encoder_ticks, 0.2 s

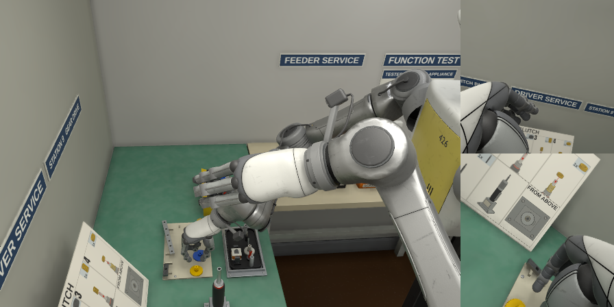R joints 48 24 -70 87 15 -66 73, 685 -10 867, 5 1 -100, 99 13 5, 12, tips 15 31 134, 17 71 135, 7 47 80, -11 43 71. L joints 45 75 -7 135 68 -79 105, 587 267 1393, 34 -66 -67, -90 -44 -3, 104, tips 9 10 133, 25 -112 135, 7 -113 135, -11 -113 131. Torso joints 833. Camera 600 762 1776, 0 -83 -56, -100 -2 4
2592,2320,1249,3035,2216,1300,2877,12,15,31,134,17,71,135,7,47,80,-11,43,71,2562,2899,1973,3582,2825,1146,3243,104,9,10,133,25,-112,135,7,-113,135,-11,-113,131,833

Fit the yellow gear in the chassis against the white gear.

2581,2312,1245,3014,2197,1321,2883,12,16,31,134,16,70,135,7,47,80,-11,43,71,2562,2899,1974,3582,2825,1147,3243,104,9,10,133,25,-112,135,7,-113,135,-11,-113,131,833
